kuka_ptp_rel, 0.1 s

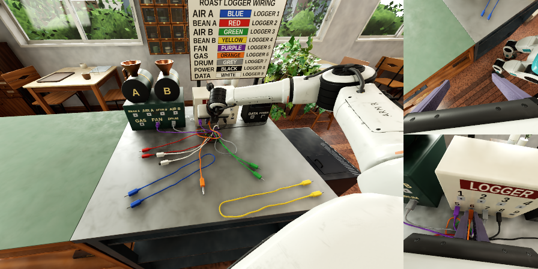R joints 100 50 -115 91 -124 58 79, 647 -363 890, 58 -24 -78, -38 -92 -1, 14. L joints 94 97 -68 121 -70 98 -22, 326 393 1021, 17 -20 -97, -77 -64 0, 128. Torso joints 324. Base. Head -29 40. Camera 142 -41 1303, 67 -37 -64, -49 -87 0

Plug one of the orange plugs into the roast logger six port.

R: PTP_REL {A1 -0.04, A2 -0.07, A3 0.01, A4 -0.16, A5 -0.01, A6 -0.05, A7 -0.10}
R: GRIP(0.0)
